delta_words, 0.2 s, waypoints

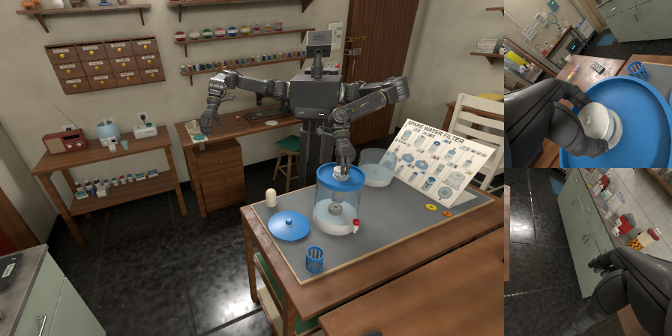R -207 437 1087, 0 100 -1, -39 -1 -92, 81, tips 13 -10 103, 18 89 104, 3 90 105, -11 90 102, -24 88 86. L 315 533 841, 2 99 -10, -5 10 99, 52, tips 13 -8 104, 20 -72 105, 5 -73 105, -8 -35 47, -18 -35 43. Base. Camera 1570, -3 52 86, 100 7 0

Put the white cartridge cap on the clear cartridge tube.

R right 0 tipaway 1 L down 8 near 2 tipaway 0 close 15t501480498i499511500m500510499r499499500l500500500
